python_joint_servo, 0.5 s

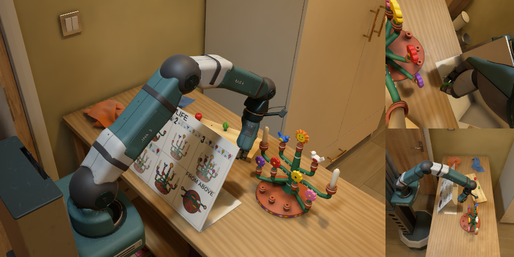R joints 2 44 78 79 150, 590 -10 148, 20 30 -93, -87 -38 -31, 5, tips 16 37 124, 21 57 125, 4 57 125. Torso joints 638. Base. Camera -211 -673 1015, 52 60 -60, 76 -65 1
arm.servo_j([0.026, 0.769, 1.370, 1.380, 2.613])
arm.gripper.move(0.005)
arm.move_thumb(0.016, 0.037, 0.124)
arm.move_index(0.021, 0.057, 0.125)
arm.move_middle(0.004, 0.057, 0.125)
torso.move(0.638)
base.move(0.000, 0.000, 0.000)

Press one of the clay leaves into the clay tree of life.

arm.servo_j([0.146, 0.870, 1.236, 1.501, 2.931])
arm.gripper.move(0.000)
arm.move_thumb(0.017, 0.047, 0.120)
arm.move_index(0.021, 0.050, 0.123)
arm.move_middle(0.004, 0.054, 0.124)
